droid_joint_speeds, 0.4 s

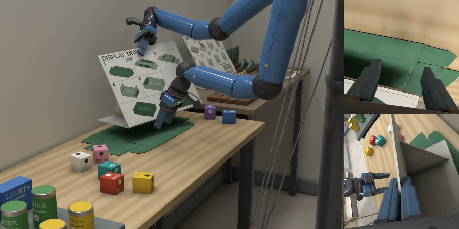R joints 18 43 61 54 -109 137, 657 -221 312, 6 79 -61, 69 -48 -54, 7. L joints -27 5 92 -4 -72 9, 517 7 92, 41 -14 -90, 32 95 0, 62. Torso joints 782. Base. Camera 144 1829 653, 18 -95 -27, -98 -18 0

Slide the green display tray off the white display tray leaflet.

[0.09, 0.30, -0.56, -0.07, 0.08, -0.28, 1.00, 0.02, 0.19, -0.39, 0.01, 0.20, -0.01, 0.34, 0.000, 0.000, 0.000, 0.000]
